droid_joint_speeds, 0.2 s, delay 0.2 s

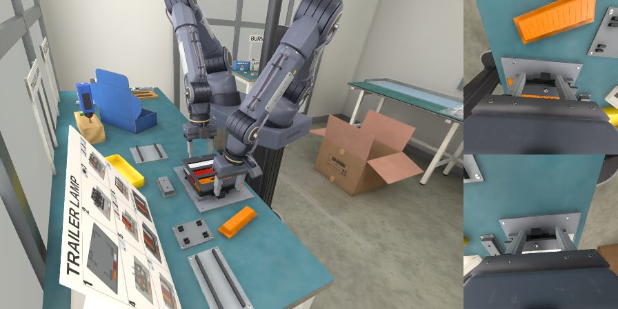R joints -28 57 7 108 -44 25 1, 375 66 51, 5 15 -99, -95 31 0, 62. L joints 14 41 -1 104 -18 36 -108, 438 264 52, -5 -16 -99, 95 -31 0, 62. Torso joints 560. Base. Camera 912 661 525, -66 -56 -50, -68 72 10

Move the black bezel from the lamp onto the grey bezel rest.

[0.00, 0.00, 0.00, 0.00, 0.00, 0.00, 0.00, 0.44, 0.00, 0.00, 0.00, 0.00, 0.00, 0.00, 0.00, 0.44, 0.000, 0.000, 0.000, 0.00]
